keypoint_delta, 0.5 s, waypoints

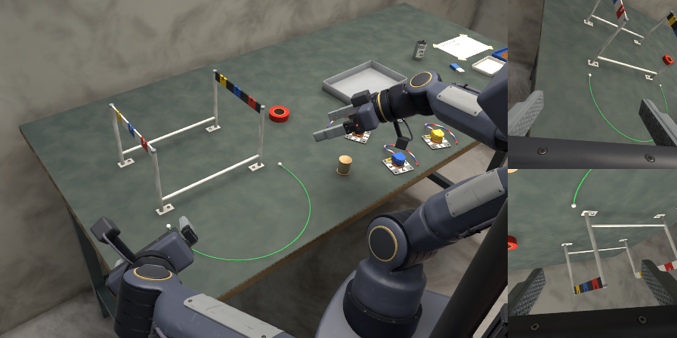R 190 612 857, -79 56 24, -40 -17 -90, 110. L -136 585 477, -16 54 82, 81 -41 43, 110. Camera 778, 3 66 75, 100 -4 0

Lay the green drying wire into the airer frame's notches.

R493504502480496463534533500 L500500500
